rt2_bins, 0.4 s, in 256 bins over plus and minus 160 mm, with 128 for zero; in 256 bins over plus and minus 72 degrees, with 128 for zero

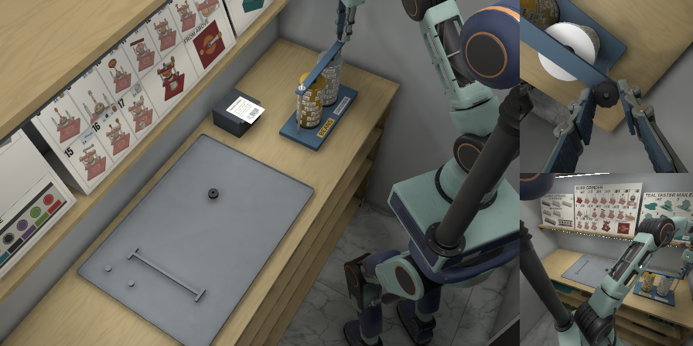R 650 20 254, 0 0 -100, 100 -3 0, 31. Base. Camera -438 731 1252, 55 -22 -81, -37 -93 0

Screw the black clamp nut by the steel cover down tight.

0 127 128 128 128 128 42 209 128 128 128
